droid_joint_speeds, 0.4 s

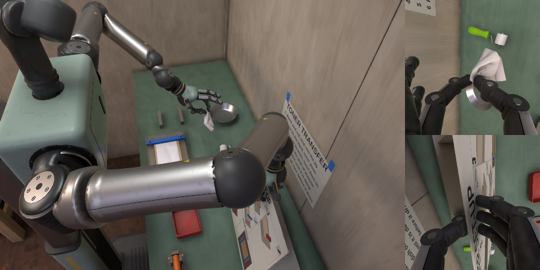R joints 109 18 -126 87 -60 19 -16, 585 -124 269, 0 1 -100, -99 11 0, 0, tips 0 -3 144, 23 12 145, 0 12 145, -23 12 145. L joints 72 89 -105 131 -17 -33 101, 482 337 234, 66 -13 -74, -75 1 -67, 0, tips 0 10 145, 23 -78 145, 0 -6 149, -23 -77 145. Torso joints 908. Base. Camera 300 -576 1108, 12 66 -74, 98 -20 -2

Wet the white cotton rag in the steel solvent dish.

[-0.11, -0.12, -0.06, -0.36, 0.03, 0.10, -0.19, 1.00, 0.000, 0.000, 0.000, 0.000, 0.000, 0.000, 0.000, 0.000, 0.000, 0.000, 0.000, 0.000, 0.00, 0.00, 0.00, 0.00, 0.00, 0.00, 0.00, 1.00, 0.000, 0.000, 0.000, 0.000, 0.000, 0.000, 0.000, 0.000, 0.000, 0.000, 0.000, 0.000, 0.000, 0.000, 0.000, 0.000]
